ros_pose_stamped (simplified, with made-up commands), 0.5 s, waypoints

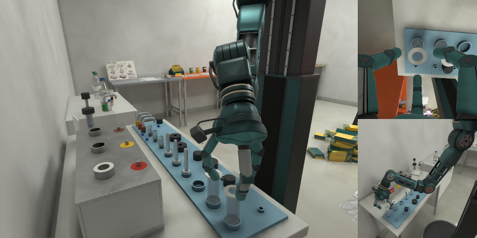R 413 334 125, 1 0 -100, -43 -90 0, 65, tips 0 -41 152, 35 20 152, -35 20 153. Base. Camera 660 612 376, -40 -86 -31, -90 43 -4
pose: {position: {x: 0.4135, y: 0.3343, z: 0.1255}, orientation: {x: -0.975, y: 0.220, z: -0.003, w: 0.000}}
gripper: {position: 0.0649}
thumb: {thumb_x: 0.0000, thumb_y: -0.0407, thumb_z: 0.1525}
index: {index_x: 0.0351, index_y: 0.0203, index_z: 0.1524}
middle: {middle_x: -0.0355, middle_y: 0.0205, middle_z: 0.1526}
base: {forward: 0.0000, left: 0.0000, turn_left: 0.000}

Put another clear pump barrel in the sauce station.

pose: {position: {x: 0.4145, y: 0.3352, z: 0.0907}, orientation: {x: -0.975, y: 0.220, z: -0.003, w: 0.001}}
gripper: {position: 0.0293}
thumb: {thumb_x: 0.0000, thumb_y: -0.0210, thumb_z: 0.1525}
index: {index_x: 0.0194, index_y: 0.0110, index_z: 0.1525}
middle: {middle_x: -0.0185, middle_y: 0.0110, middle_z: 0.1526}
